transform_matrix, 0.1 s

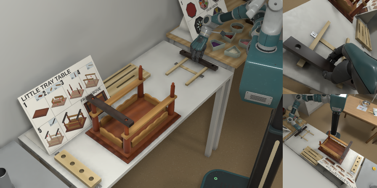R 391 -502 33, -1 0 -100, 34 94 -1, 26, tips 16 28 125, 21 69 127, 4 69 127, -10 40 66, -21 39 59. Base. Camera 83 1264 1308, 27 -70 -66, -93 -36 1
matrix: -0.940 0.340 -0.005 0.391 0.340 0.940 -0.004 -0.502 0.003 -0.006 -1.000 0.033; gripper: 0.026; thumb: 0.016 0.028 0.125; index: 0.021 0.069 0.127; middle: 0.004 0.069 0.127; ring: -0.010 0.040 0.066; little: -0.021 0.039 0.059
base: 0.000 0.000 0.000

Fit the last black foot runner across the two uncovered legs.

matrix: -0.940 0.341 -0.006 0.390 0.341 0.940 -0.005 -0.502 0.004 -0.007 -1.000 0.037; gripper: 0.011; thumb: 0.015 0.034 0.124; index: 0.020 0.066 0.126; middle: 0.005 0.064 0.126; little: -0.021 0.039 0.060
